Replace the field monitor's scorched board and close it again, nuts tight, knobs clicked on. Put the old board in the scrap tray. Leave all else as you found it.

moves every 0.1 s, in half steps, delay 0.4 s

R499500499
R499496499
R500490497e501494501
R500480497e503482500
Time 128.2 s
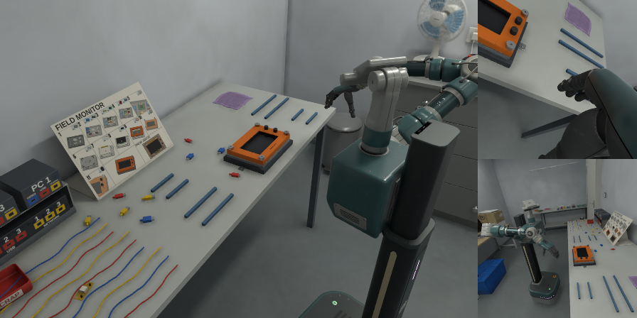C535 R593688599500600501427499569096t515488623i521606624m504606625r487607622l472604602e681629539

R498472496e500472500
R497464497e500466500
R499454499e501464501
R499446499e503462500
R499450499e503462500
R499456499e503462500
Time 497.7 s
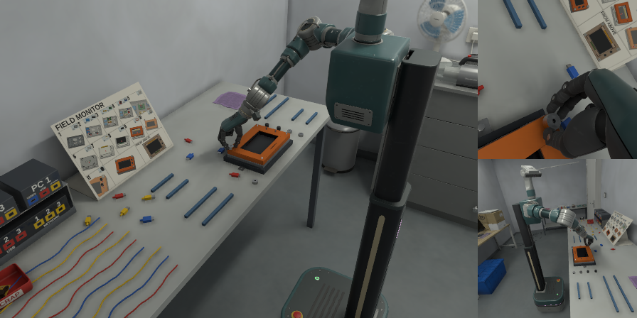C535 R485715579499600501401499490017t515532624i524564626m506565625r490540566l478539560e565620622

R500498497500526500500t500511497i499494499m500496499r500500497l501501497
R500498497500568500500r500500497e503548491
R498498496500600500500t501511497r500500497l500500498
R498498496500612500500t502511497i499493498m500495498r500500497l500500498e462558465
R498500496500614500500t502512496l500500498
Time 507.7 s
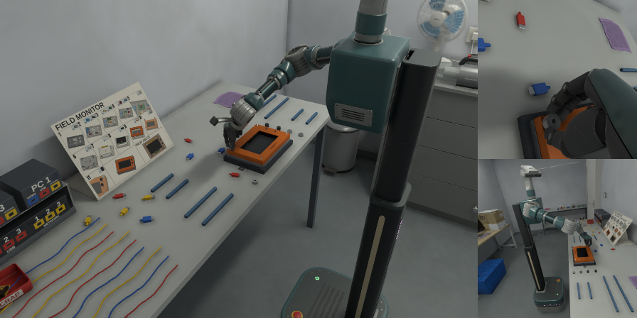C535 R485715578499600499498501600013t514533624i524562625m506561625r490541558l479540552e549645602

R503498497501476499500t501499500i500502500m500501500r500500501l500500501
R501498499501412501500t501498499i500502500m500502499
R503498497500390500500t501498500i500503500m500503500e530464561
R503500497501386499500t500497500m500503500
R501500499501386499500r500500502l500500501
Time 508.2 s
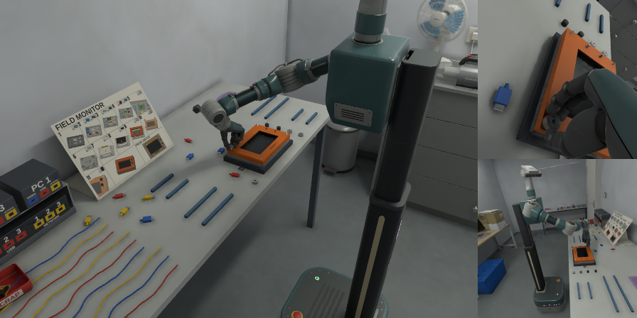C535 R485715578500600499554501584017t513531624i524564625m506563626r490540559l478539553e543649593

R503500497500388500500t500498500e550452566
R503498497500388500500t501499500r500500503l501499502
R503498497500388500500t501499500r500501503l501498503e557448559
R501498499500388500500r500500504
R501498499499388501500t501504500i500495500m501495500r500500504l500500504e550444544
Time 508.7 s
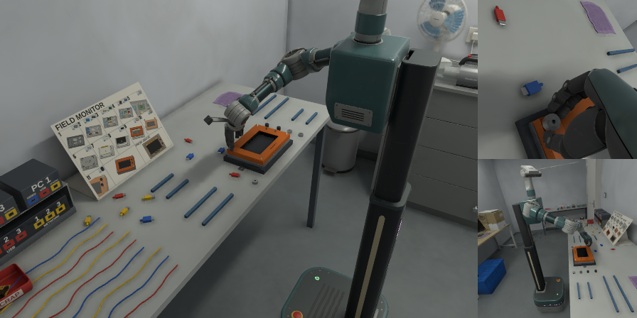C535 R485715579500600500456500590023t514528624i524567625m506566625r490540560l478540554e553639609

R500498500497388500500l500501503
R500498500499412501500t500504500i500495500m500499500
R499498499499456501500t500503500i500500499
Rt500503500
Rt500502499i499496499m500497499
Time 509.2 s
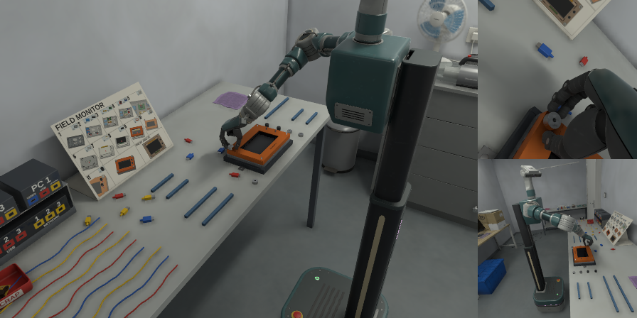C535 R486715579500600501402500519020t515529624i524565626m506565626r491540565l479538558e565624622

Rt501508497i499493499m500494498r500500498l500500499
R500498497500526500500t502514495i499490498m500491497r500500497l501500497e500514497
R498498496500570500500t502516495m500492497
R498498496500600500500t502516495i498491497r499500497l501501497e487562479
R498498496501612501500r499500497
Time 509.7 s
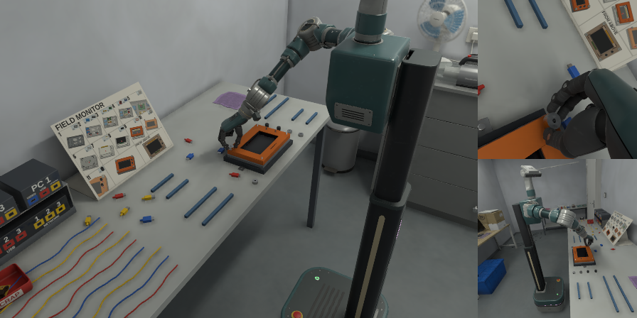C535 R485715579499600500401499489015t515532624i524563625m506563625r491540566l479539559e565621622

R498498496501614501500r500500497l500500498e449558452
R499498499500614500500r500500497l500500498
R499498499500614500500e440546438
R499498499501614499500r500501497l500501498
R499498499501614499500
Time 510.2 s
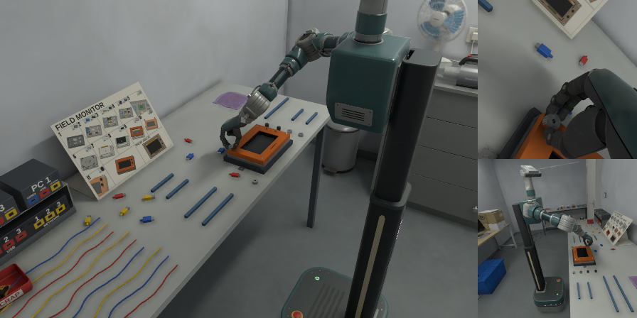C535 R485715579500600500419500558014t514533624i524561625m506562625r490540561l479540555e560635615

R500498497501614499500e455540431
R500498497500614500500t502509498i499496499m500496499
R500498497500612500500t501500500i500499500m500499500r500499501l500500501e464526436
R503498497500562500500t500499500i500501500m500501500
R503498497501476499500t500499500i500502500m500502500e502488513
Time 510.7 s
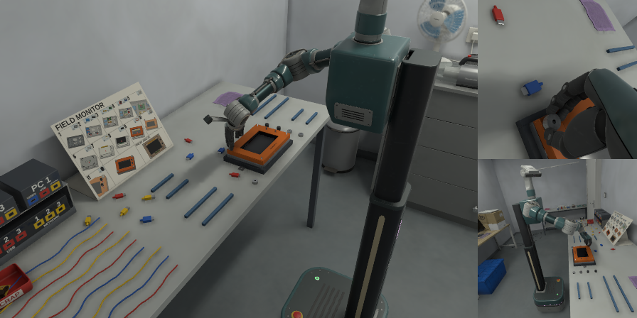C535 R485715578500600499509501600014t514532624i524561625m506562625r490541557l479541552e546647599

R501498499500412500500t500498500i500502500
R501498499500388500500t500497500i500502500m500503500e530464561
R503500497500386500500
R503500497501388501500i500502500r500500502l501499502e542454566
R503500497501388501500t501499500l501499504
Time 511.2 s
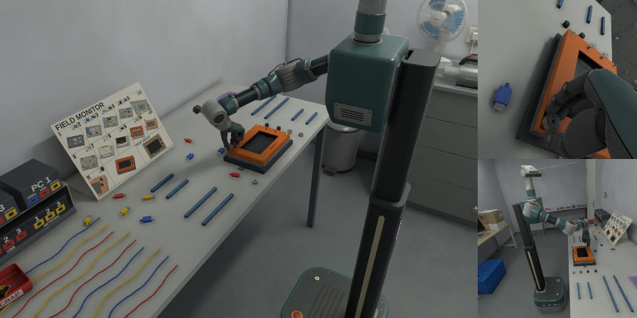C535 R485715578500600499537501593018t514530624i524564625m507564626r490540558l478541553e544648596

R501498499500388500500r500501504l500499504
R501498499500388500500i500501500r500500504l500499504e557446559
R501498499500388500500r500500504l500500502
R501498499500388500500t500504500i500495500m500494500r500500503l500500502
R501500499500388500500e525436529
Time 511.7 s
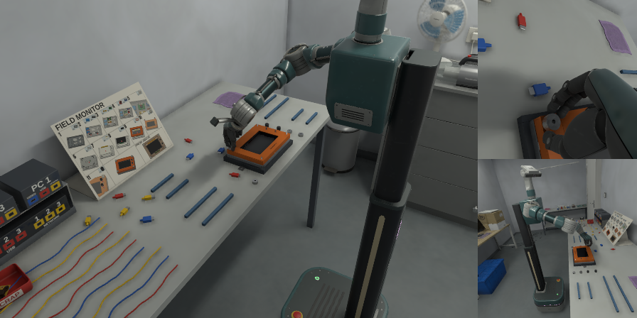C535 R485715579500600500447500585023t514528624i524566625m507567626r490540561l479540556e556637613

R500498500499412501500t500504500i500494500m500497499
R499496499499456501500t500504500i500500499m500501499
hold
Rt501503499i499496499m500497499
Rt502509497i499492499m500492498r500500498l501500498
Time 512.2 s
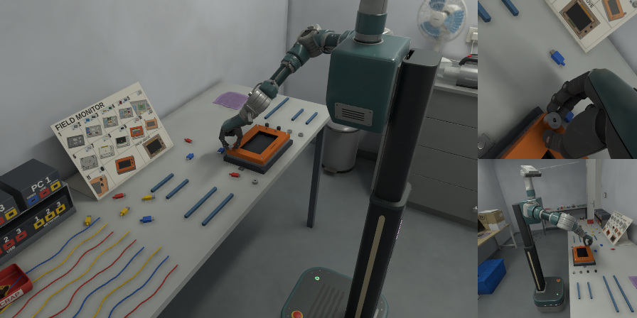C535 R485715579500600502400500500017t515531624i524564626m506563626r490540566l478539560e565621622

R500500497500526500500t502515495i498489498m499489497r500500497
R500500497500568500500t502516494i498490497m499490496l501500497e505552491
R500500497500600500500t502515495i499493498m499492497r500500497
R500500497500612500500t502516495i499492497r500500497l501500497e462558465
R498498496500614500500
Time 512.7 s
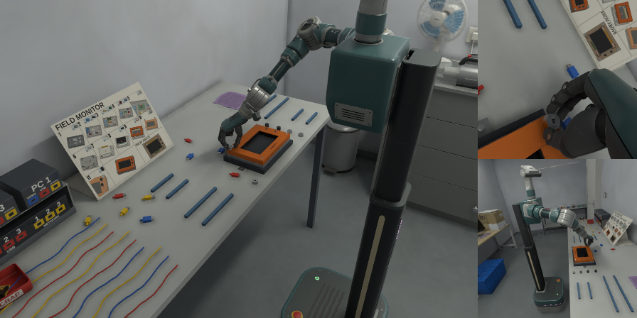C535 R485715579499600501400499491014t515532624i524561625m507562625r490540564l479539559e565622622

R497498497500614500500r499500497l500500498e440552444
R499498499500614500500t504516495l500500498
R499498499501614499500r500501497l500500498e445550433
R500498497501614499500e448544430
R500498497501614499500l500501499
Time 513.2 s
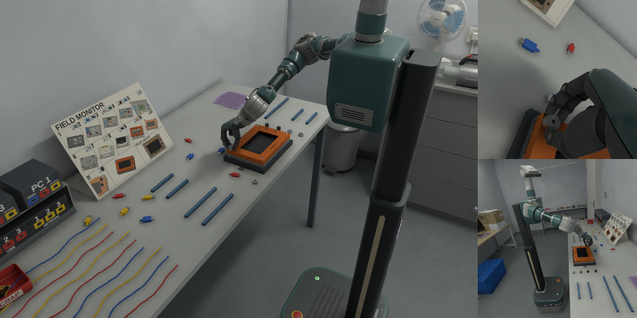C535 R485715579500600500432500574012t513533624i524560625m505561625r491540560l480539555e557637613

R500498497500614500500t502508498i499496499m500497499e459534432
R499498499500612500500t500499500i500499500m500499500r500499501l500500501
R500498497i500501500m500501500e476508467
R501500496500476500500t500498500i500502500m500501500e501488514
R501500499501410501500t500498500i500502500m500502500
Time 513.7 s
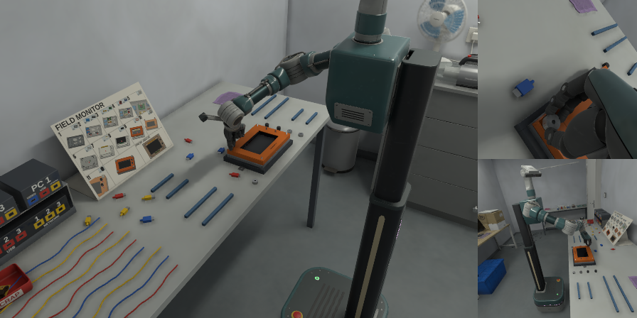C535 R485715578500600499539501592012t514533624i525560625m505561625r491541557l479540552e545649595

R503498500501388501500t500497500i500502500m500502500
R503500497501386499500t500497500i500503500m500503500e536458564
R503500497501388499500
R503500497500388500500t501499500i499503500r499500503l500500502e549450565
R503498497500388500500m501501500r500500504
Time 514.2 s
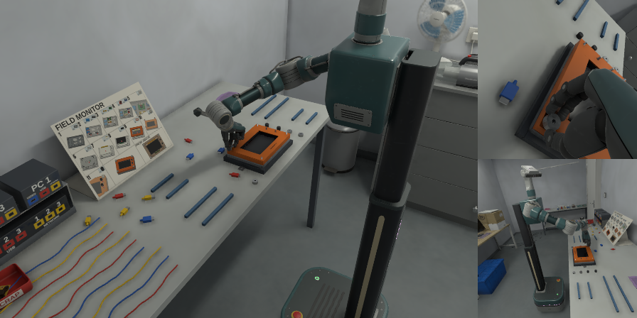C535 R485715579500600499517501599019t513529624i525563625m505564626r491540558l479540553e547647599

R501498499500388500500t501499500r500499503l500501504e557448559
R501498499500388500500r500500502l500500503
R501498499499388501500t501504501i500495500m500494500r500501504l501499504e548446542
R501498499499388501500
R500498500499412501500t501505500i500495500m500494500
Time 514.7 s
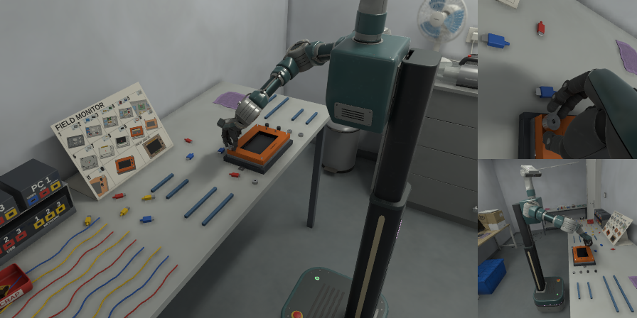C535 R485715579500600501431500573024t514527624i524566625m506566626r490540561l478539555e559634615

R499498499499456501500t500506499i500500499m500500499
Rt500506499i499500499
Rt500503499i499496499m500497499
Rt501508498i499492499m500492498r500500498l500501498
R498498496499526499500t502509497i499491498m500491497r500500497l501500497e500516497
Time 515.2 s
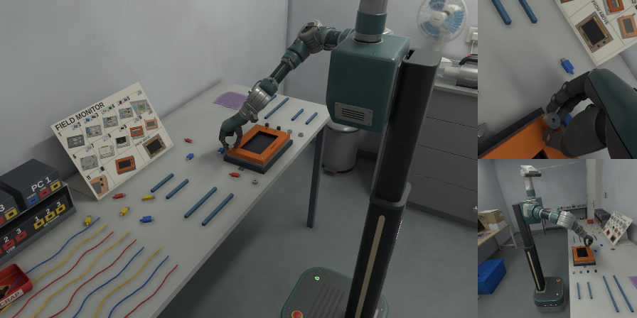C535 R485715579499600501400499491016t515532625i524564626m506561626r490541566l479539560e565621622

R498498496499568499500t502512496m500492497l501500497e498544490
R501498496500600500500t502514496r500500497l501500497
R501498496501614501500t503515495i499493498m499492497r499500497e465562464
R498498496501616501500t503517494m499491496l500500498
R497498497500614500500t503517494i498491497m499490496r500500497l500500498e440550444
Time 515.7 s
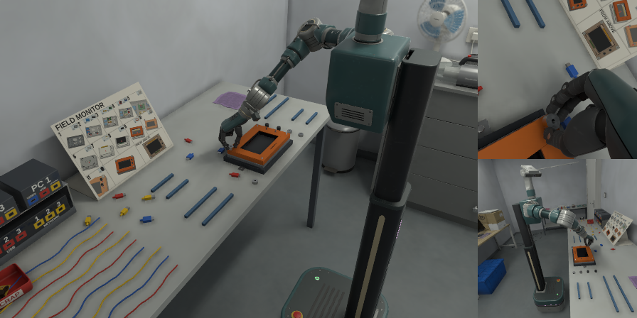C535 R485715579500600500401500511013t514533624i524561625m506560625r491540563l479539557e565625621

R497498497500614500500m500491496l500500498
R497498497501614499500r500501497l500501498e442548433
R500498497501614499500
R499498499501614499500e455540431
R499498499500616500500t501509497i499496499m500496498
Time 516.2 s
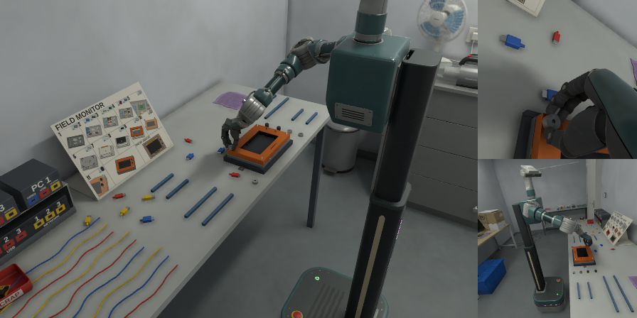C535 R485715579499600499458501591012t514533624i524561625m506560625r490540559l479539554e554640609

R499498499500616500500t499500500i500500501m499500500r500499501e464526436
R500498497500566500500t500499500i500501500m500501500
R503498497501476499500t501499500i500501500m500501500
R504498498500412500500t501498500i500502499m500501499e523474549
R504498498500390500500t501497500i500503500m500502500
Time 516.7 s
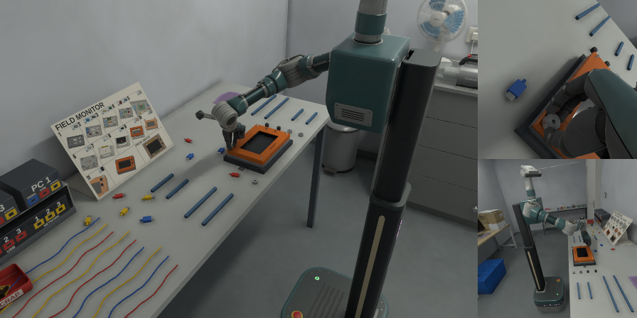C535 R485716578500600499547501588013t514533624i524561625m506560625r490541557l479540552e543650592

R501498499501386501500t500495500i500504500m500506500r500500502l500499502e533456564
R503500497503386500500i500502500m501504500r500501504
R503500497500388500500t500498500r500501504l500499505
R503500497500390500500t501500500r500499503e555452562
R501498499500388500500r500499503
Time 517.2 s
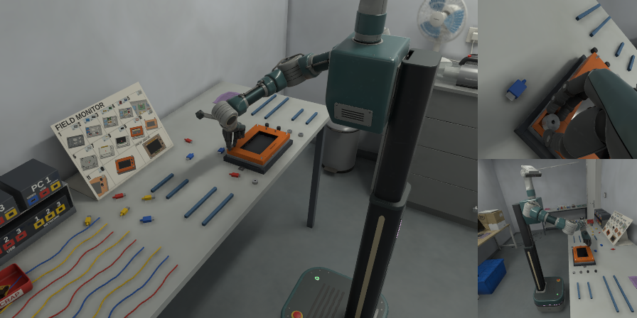C535 R485715579500600500496500600022t514528624i524566626m506565626r490540558l479540553e548644603

R501498499500388500500l501500502e554446550
R501498499500388500500t500505500i499495500m500495500r500501503
R500498500500388500500e527434530
R499498501499414501500t500505500i500495500m500499500l500500501
R499498499499458501500t500504500i500500499
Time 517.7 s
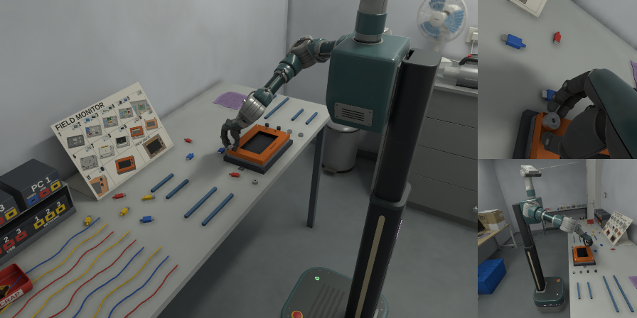C535 R485715579500600501412500548025t515526624i524566625m507567625r490540564l479539558e562631618

Rt500504500i500500499
Rt500502499i499496499m500498499
R500498500t501506498i499493499m500495498r500500498l500501498
R499498499499524499500t501508497i499492498m500494498r500500497l501500497
R500498497500568500500t501510497i499492498m499494498l501500497e503548491
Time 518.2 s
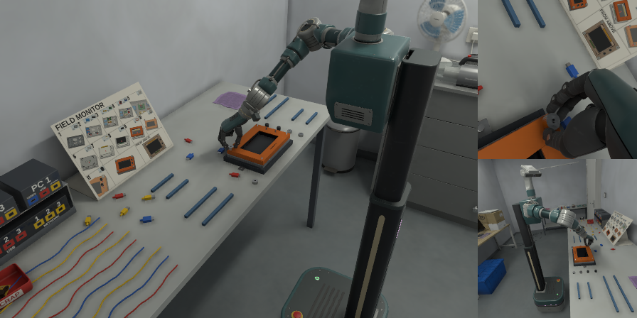C535 R485715579499600501401499490017t515532625i524564625m507565626r490541566l479539560e565621622

R500498497500600500500t502512496r499500497l501500497
R498498496501612501500t502512496r499500497e465562464
R498498496501614501500t502514495i498491497m500495498r500500497l500500498
R497498497500614500500t502515495i498490497m500494498r500500497l500500498e441550445
R499498499500614500500t503516495l500500498
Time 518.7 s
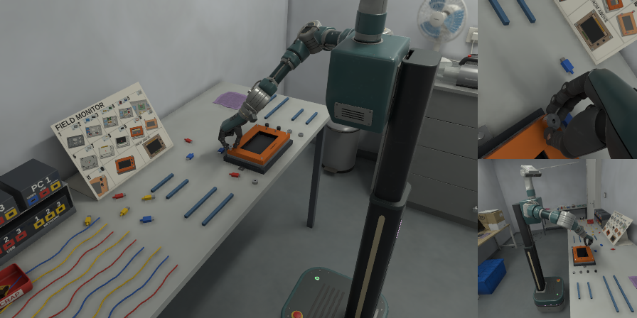C535 R485715579500600500402500521014t514533624i524562625m506562625r491540563l479539557e565629620

R499498499501612499500r500501497l500501498e444544434
R500498497501612499500
R500498497501612499500e454538432
R500498497500614500500t501508498i499495499m500497499
R499498499500612500500t500499500i500499500m500499500r500499501e464526436
